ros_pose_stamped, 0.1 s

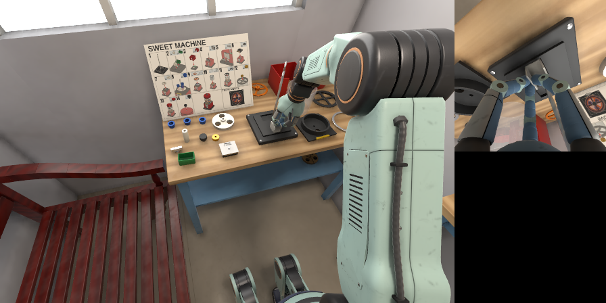R 565 -182 58, 20 3 -98, 86 48 19, 1, tips 0 -8 146, 9 5 148, -7 3 147. Base. Camera 63 189 619, 59 -17 -79, -28 -96 0
pose: {position: {x: 0.5647, y: -0.1815, z: 0.0580}, orientation: {x: 0.506, y: 0.856, z: 0.067, w: 0.079}}
gripper: {position: 0.0010}
thumb: {thumb_x: 0.0000, thumb_y: -0.0078, thumb_z: 0.1464}
index: {index_x: 0.0089, index_y: 0.0054, index_z: 0.1476}
middle: {middle_x: -0.0066, middle_y: 0.0030, middle_z: 0.1466}
base: {forward: 0.0000, left: 0.0000, turn_left: 0.000}

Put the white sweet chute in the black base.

pose: {position: {x: 0.5648, y: -0.1814, z: 0.0567}, orientation: {x: 0.506, y: 0.856, z: 0.067, w: 0.079}}
gripper: {position: 0.0061}
thumb: {thumb_x: 0.0000, thumb_y: -0.0118, thumb_z: 0.1464}
index: {index_x: 0.0119, index_y: 0.0074, index_z: 0.1476}
middle: {middle_x: -0.0096, middle_y: 0.0050, middle_z: 0.1466}
